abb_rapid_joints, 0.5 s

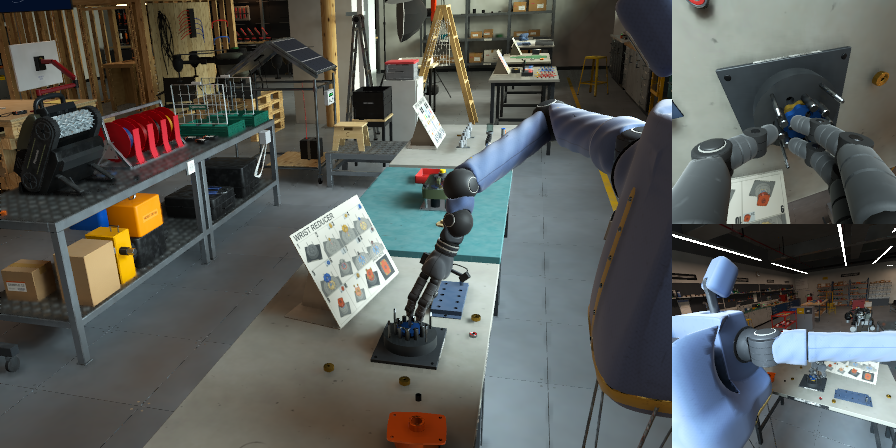R joints 91 74 -110 136 -54 -25 64, 572 -326 89, 36 19 -91, 15 96 26, 13, tips 0 -19 177, 15 17 178, -15 17 178. Torso joints 772. Base. Camera 282 1134 871, 31 -89 -33, -95 -31 -5
MoveAbsJ [90.7,73.8,-110.0,135.8,-54.0,-25.3,63.9], vmax, fine, tool0;
g_MoveTo 13.1;
Set_thumb [0.0,-18.7,176.8];
Set_index [15.2,17.2,178.2];
Set_middle [-15.2,16.7,178.0];
Set_torso [771.9];
Set_base [0.0,0.0,0.0];

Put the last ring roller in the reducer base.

MoveAbsJ [93.6,80.6,-106.6,136.1,-56.9,-16.8,56.1], vmax, fine, tool0;
g_MoveTo 13.5;
Set_thumb [0.0,-18.4,176.9];
Set_index [15.2,17.0,178.2];
Set_middle [-15.2,16.6,177.3];
